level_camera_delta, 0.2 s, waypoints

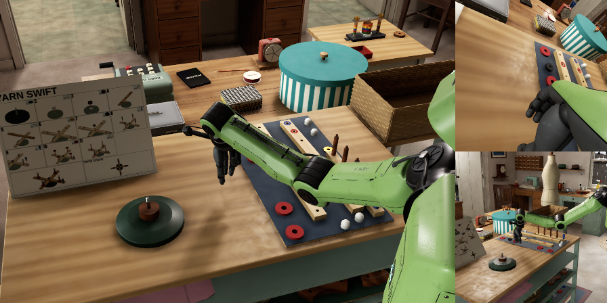R -2 857 1026, 2 96 -27, 27 25 93, 43, tips 15 18 124, 24 76 125, 6 76 125, -10 40 66. Base. Camera 947, 0 60 80, 100 -1 0

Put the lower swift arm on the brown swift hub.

R529505513501518497501t500500500i500500500m500500500r500500500 B500500500
